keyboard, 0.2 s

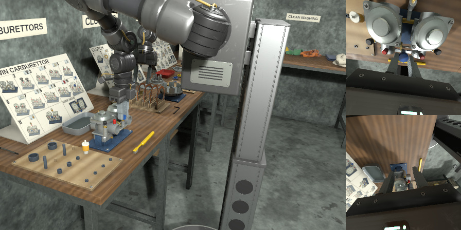R -119 379 1248, -8 94 -33, 98 0 -22, 48. L -166 456 1024, 0 100 0, 42 0 91, 25. Base. Camera 1428, 3 40 92, 100 -6 0

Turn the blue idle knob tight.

L> x25
